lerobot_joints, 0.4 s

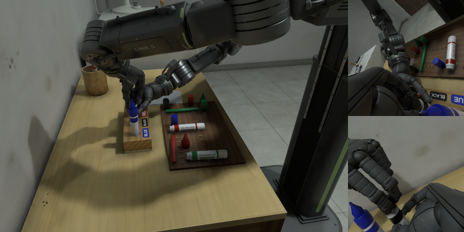R joints 20 9 -47 80 -24 -18 125, 573 69 828, 35 87 -33, 93 -37 0, 7, tips 16 25 105, 16 52 105, 6 37 53, -9 36 47, -18 35 43. L joints 76 19 -93 49 125 -75 -115, 575 75 871, 16 -14 -98, 65 76 -1, 14, tips 13 -24 104, 21 -52 105, 5 -50 105, -8 -34 48, -18 -34 44. Torso joints 736. Base. Camera 555 682 1195, -13 -83 -54, -99 16 -1
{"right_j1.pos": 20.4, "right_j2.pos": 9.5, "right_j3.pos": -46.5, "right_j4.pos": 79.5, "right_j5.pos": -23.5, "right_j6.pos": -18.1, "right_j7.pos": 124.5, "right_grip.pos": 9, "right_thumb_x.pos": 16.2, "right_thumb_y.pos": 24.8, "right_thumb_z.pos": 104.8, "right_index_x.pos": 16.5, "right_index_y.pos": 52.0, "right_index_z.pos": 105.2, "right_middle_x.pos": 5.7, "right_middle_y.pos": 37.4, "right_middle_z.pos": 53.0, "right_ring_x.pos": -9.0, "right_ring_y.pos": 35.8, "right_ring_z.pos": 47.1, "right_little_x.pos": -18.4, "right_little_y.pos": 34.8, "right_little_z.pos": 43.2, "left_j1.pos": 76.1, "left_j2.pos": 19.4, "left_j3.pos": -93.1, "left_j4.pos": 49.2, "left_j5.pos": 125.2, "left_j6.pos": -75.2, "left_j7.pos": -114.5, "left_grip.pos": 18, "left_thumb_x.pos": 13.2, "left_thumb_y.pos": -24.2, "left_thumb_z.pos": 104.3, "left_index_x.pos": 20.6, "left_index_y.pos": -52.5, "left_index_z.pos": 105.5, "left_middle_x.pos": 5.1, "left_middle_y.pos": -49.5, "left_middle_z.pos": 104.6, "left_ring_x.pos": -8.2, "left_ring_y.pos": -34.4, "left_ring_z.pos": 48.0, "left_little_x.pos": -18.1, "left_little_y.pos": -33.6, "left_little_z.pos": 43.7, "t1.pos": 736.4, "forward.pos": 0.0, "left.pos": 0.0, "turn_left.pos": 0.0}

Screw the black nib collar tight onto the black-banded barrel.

{"right_j1.pos": 20.4, "right_j2.pos": 9.7, "right_j3.pos": -46.6, "right_j4.pos": 79.7, "right_j5.pos": -23.3, "right_j6.pos": -18.1, "right_j7.pos": 124.5, "right_grip.pos": 0, "right_thumb_x.pos": 18.5, "right_thumb_y.pos": 44.2, "right_thumb_z.pos": 98.1, "right_index_x.pos": 16.6, "right_index_y.pos": 33.6, "right_index_z.pos": 97.5, "right_middle_x.pos": 5.7, "right_middle_y.pos": 37.4, "right_middle_z.pos": 53.0, "right_ring_x.pos": -9.2, "right_ring_y.pos": 36.0, "right_ring_z.pos": 47.0, "right_little_x.pos": -17.8, "right_little_y.pos": 34.1, "right_little_z.pos": 43.9, "left_j1.pos": 76.4, "left_j2.pos": 18.2, "left_j3.pos": -93.3, "left_j4.pos": 47.2, "left_j5.pos": 125.2, "left_j6.pos": -77.7, "left_j7.pos": -118.7, "left_grip.pos": 0, "left_thumb_x.pos": 13.2, "left_thumb_y.pos": -32.2, "left_thumb_z.pos": 102.3, "left_index_x.pos": 18.6, "left_index_y.pos": -45.5, "left_index_z.pos": 103.5, "left_middle_x.pos": 5.1, "left_middle_y.pos": -47.5, "left_middle_z.pos": 103.6, "left_ring_x.pos": -8.2, "left_ring_y.pos": -34.7, "left_ring_z.pos": 47.5, "left_little_x.pos": -17.9, "left_little_y.pos": -33.8, "left_little_z.pos": 43.5, "t1.pos": 736.4, "forward.pos": 0.0, "left.pos": 0.0, "turn_left.pos": 0.0}
